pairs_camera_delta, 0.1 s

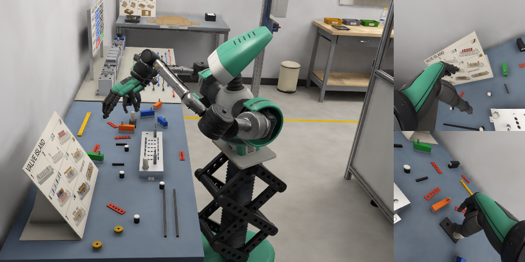R -326 -105 2002, -6 91 42, -89 14 -43, 20, tips 14 22 124, 15 72 125, 6 43 74, -10 40 66, -22 39 59. L -277 -76 1476, -7 90 44, 91 -13 40, 96, tips 15 12 123, 21 -106 124, 4 -106 125, -13 -107 122, -28 -104 102. Base. Camera 897, 7 -90 -44

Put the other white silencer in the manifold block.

R: position x=+0 y=-13 z=+39 rotation rx=+0.6 ry=-2.4 rz=-0.8 grip=+1 thumb thumb_x=+0 thumb_y=+0 thumb_z=+0 index index_x=+0 index_y=+0 index_z=+0 middle middle_x=+0 middle_y=+0 middle_z=+0 ring ring_x=+0 ring_y=+0 ring_z=+0 little little_x=+0 little_y=+0 little_z=+0 | L: position x=+0 y=+1 z=+0
